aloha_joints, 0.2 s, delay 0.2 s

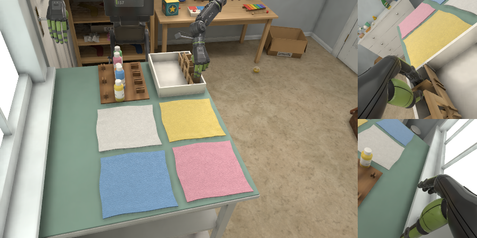R joints -16 147 10 108 119 -32 35, 500 -297 1062, 0 0 -100, 100 0 0, 96, tips 15 -12 123, 21 106 124, 4 106 125, -13 107 122, -28 104 102. L joints 94 57 -106 97 54 -48 58, 587 298 874, 10 0 -100, -99 -2 -10, 4, tips 13 -37 124, 23 -56 126, 9 -56 126, -10 -43 56, -22 -42 51. Torso joints 359. Base. Camera 1691 -53 1682, -69 18 -70, 18 98 7
[1.637, 0.998, -1.852, 1.689, 0.945, -0.837, 1.021, 0.04, 0.013, -0.037, 0.124, 0.023, -0.056, 0.126, 0.009, -0.056, 0.126, -0.010, -0.043, 0.056, -0.022, -0.042, 0.051, -0.282, 2.558, 0.167, 1.881, 2.076, -0.550, 0.609, 1.00, 0.015, -0.012, 0.123, 0.021, 0.106, 0.124, 0.004, 0.106, 0.125, -0.013, 0.107, 0.122, -0.028, 0.104, 0.102, 0.359, 0.000, 0.000, 0.000]

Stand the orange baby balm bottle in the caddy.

[1.637, 0.998, -1.853, 1.689, 0.945, -0.836, 1.019, 0.23, 0.014, -0.028, 0.124, 0.023, -0.066, 0.126, 0.008, -0.065, 0.125, -0.010, -0.041, 0.063, -0.021, -0.039, 0.058, -0.282, 2.558, 0.166, 1.882, 2.076, -0.550, 0.609, 1.00, 0.015, -0.012, 0.123, 0.021, 0.106, 0.124, 0.004, 0.106, 0.125, -0.013, 0.107, 0.122, -0.028, 0.104, 0.102, 0.359, 0.000, 0.000, 0.000]
